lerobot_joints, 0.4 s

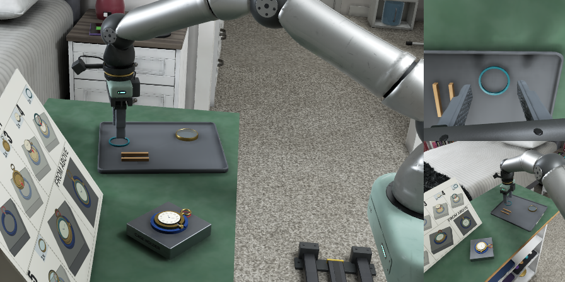R joints 24 60 3 55 -2 64 -38, 673 -273 45, 0 0 -100, 27 -96 0, 59. Torso joints 445. Base. Camera 441 1099 708, 1 -90 -45, -100 -5 6
{"j1.pos": 24.5, "j2.pos": 60.5, "j3.pos": 2.5, "j4.pos": 55.3, "j5.pos": -2.4, "j6.pos": 64.4, "j7.pos": -37.7, "grip.pos": 53, "t1.pos": 445.2, "forward.pos": 0.0, "left.pos": 0.0, "turn_left.pos": 0.0}

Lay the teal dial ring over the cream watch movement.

{"j1.pos": 24.5, "j2.pos": 61.2, "j3.pos": 2.5, "j4.pos": 56.1, "j5.pos": -2.5, "j6.pos": 62.8, "j7.pos": -37.8, "grip.pos": 53, "t1.pos": 445.2, "forward.pos": 0.0, "left.pos": 0.0, "turn_left.pos": 0.0}
